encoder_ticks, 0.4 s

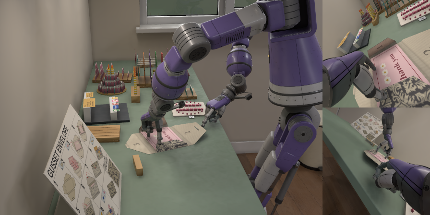R joints 53 49 -118 107 -58 -38 111, 253 -83 -2, 21 22 -95, 66 69 31, 0, tips 33 78 94, 29 110 121, 5 40 64, -10 38 59. L joints 90 32 -137 81 -5 -5 97, 459 139 22, -1 2 -100, -68 73 2, 46, tips 18 -5 125, 15 -89 125, 6 -44 74, -10 -40 66. Torso joints 519. Base. Camera 104 1533 730, 21 -90 -37, -97 -22 -1
2650,2611,701,3266,1386,1620,3313,0,33,78,94,29,110,121,5,40,64,-10,38,59,3073,2417,485,2971,1993,1990,3148,46,18,-5,125,15,-89,125,6,-44,74,-10,-40,66,519,0,0,2048

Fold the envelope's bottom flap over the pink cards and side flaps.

2703,2629,694,3342,1548,1588,3207,0,33,78,95,29,110,121,5,40,64,-10,38,59,3055,2425,500,2963,1982,1993,3142,46,18,-5,125,16,-87,125,6,-44,75,-10,-40,66,519,0,0,2048
